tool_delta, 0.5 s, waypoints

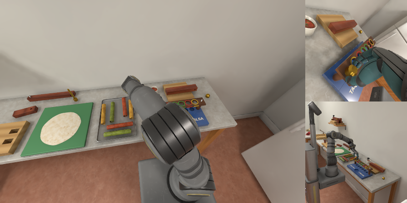R 11 518 407, 0 100 0, 95 0 30, 34, tips 12 16 104, 17 62 106, 4 62 105. Base. Head -10 50. Camera 629, 0 77 64, 100 0 0

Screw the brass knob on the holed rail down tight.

R500500502500499368501t500500500i500500500m500500500 B500500500 E500500
